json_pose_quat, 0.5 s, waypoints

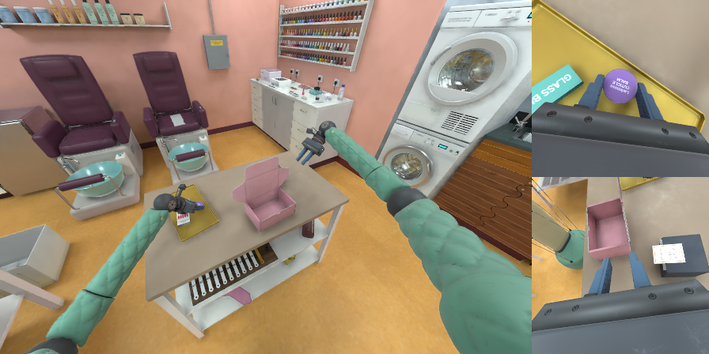R 920 -212 225, -40 65 -65, 85 52 0, 30. L 808 343 22, 59 -34 -73, -50 -86 0, 52. Base. Head -2 39. Camera 151 -2 746, 78 -3 -63, -3 -100 0
{"right": {"position": [0.920, -0.212, 0.225], "rotation": [0.367, -0.444, -0.791, -0.207], "gripper": 0.030}, "left": {"position": [0.808, 0.343, 0.022], "rotation": [0.095, 0.899, -0.242, 0.353], "gripper": 0.052}, "base": [0.000, 0.000, 0.000], "head": [-0.033, 0.674]}

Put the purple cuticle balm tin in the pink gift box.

{"left": {"position": [0.781, 0.310, 0.078], "rotation": [0.098, 0.897, -0.250, 0.352], "gripper": 0.049}, "head": [-0.032, 0.673]}
